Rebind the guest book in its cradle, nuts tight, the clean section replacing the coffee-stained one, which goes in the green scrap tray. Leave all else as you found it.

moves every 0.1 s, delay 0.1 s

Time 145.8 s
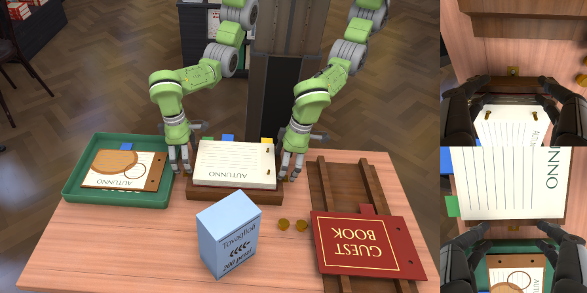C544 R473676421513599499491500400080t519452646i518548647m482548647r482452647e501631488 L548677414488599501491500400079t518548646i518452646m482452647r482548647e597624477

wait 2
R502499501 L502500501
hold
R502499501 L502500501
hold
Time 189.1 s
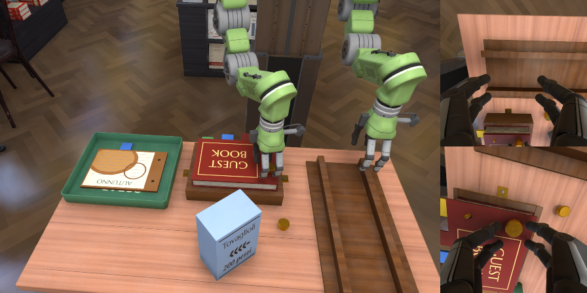C544 R532667404500600500525500403041t519472647i518529647m482527647r482473647e516632475 L598657405499600500491500400079t518548646i518452646m482452647r482548646e606618478

R504498499499444500500
R503499499499444500500
R502499500500444500500
R502499500500444500500
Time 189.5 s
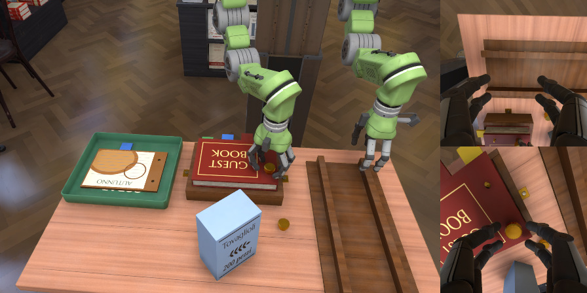C544 R534667403500600500590500456041t519472647i518529647m482528647r482472647e517628475 L598657405499600500491500400079t518548646i518452646m482452647r482548646e606618478

R503500501500445500500
R503499501499445500500
R503499502499444500500
R503499503500444500500
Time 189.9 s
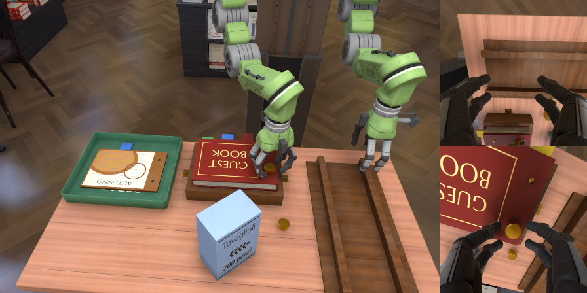C544 R535667403500600500593500538041t519472647i518529647m482528647r482472647e517624475 L598657405499600500491500400079t518548646i518452646m482452647r482548646e606618478

R502500504500445500500
R502500503499445500500
R503500504499444500500
R503501505500444500500
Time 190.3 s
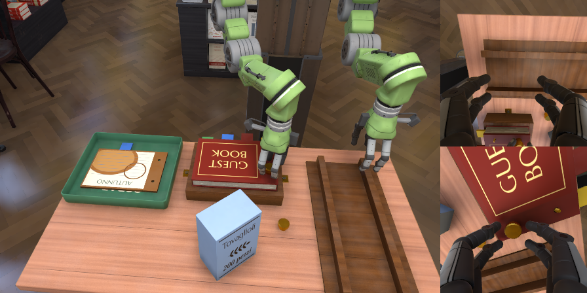C544 R536667404500600500533500595041t519472647i518529647m482528647r482472647e517621477 L598657405499600500491500400079t518548646i518452646m482452647r482548646e606618478

R503502506500445501500
R503502508499445500500
R501502509500444500500
R499501508500457500500t500506500i500494500m500494500r500505500
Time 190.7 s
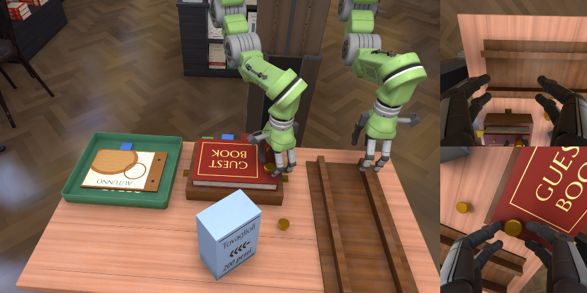C544 R537668406500600500451500587041t519472647i518529647m482528647r482472647e517618480 L599657405499600500491500400079t518548646i518452646m482452647r482548646e606618478

R499500504500480500500t500512500i500489500m500489500r500511500
Rt500513500i500488500m500488500r500512500
R500500501t500506500i500489500m500489500r500511500
Rt500503498i500497498m500498499r500501499
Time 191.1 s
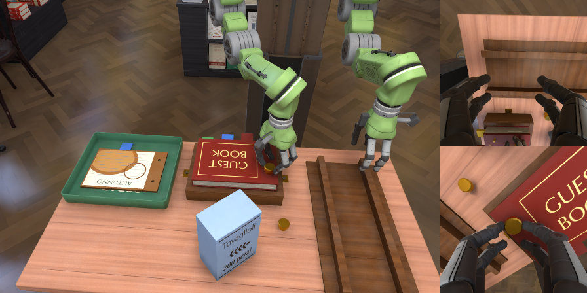C544 R537668408500600500428500569026t519480648i518522647m482518647r482482647e517617481 L598657405499600500491500400079t518548646i518452646m482452647r482548646e606618478

R499500502500500500500t500504497i500494497m500499498r500501498
Rt500505497
R500500501i500495498
R500500501
hold
